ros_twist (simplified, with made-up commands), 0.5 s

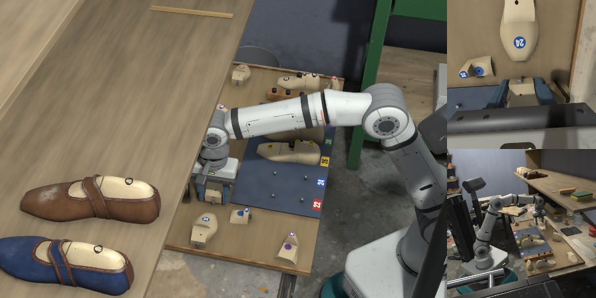R 329 501 39, 0 0 -100, 63 78 0, 48. Base. Camera -676 995 1293, 64 -33 -70, -46 -89 0

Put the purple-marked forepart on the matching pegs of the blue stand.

twist: {linear: {x: 0.095, y: -0.201, z: 0.051}, angular: {x: 0.00, y: 0.01, z: 0.76}}
gripper: {position: 0.038}
cmd_vel: {linear: {x: 0.000, y: 0.000}, angular: {z: 0.000}}
